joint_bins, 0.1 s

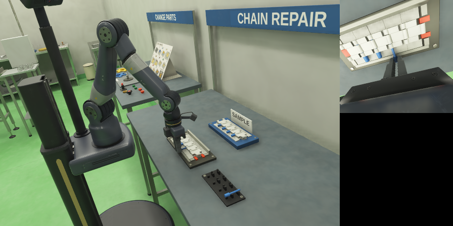R joints 44 34 107 0 39 -44, 325 -258 31, 0 -1 -100, 0 -100 1, 10. Torso joints 518. Base. Camera 58 -1118 614, 26 87 -41, 92 -35 -15

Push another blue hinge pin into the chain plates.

125 130 124 128 130 131 0 128 128 128 128
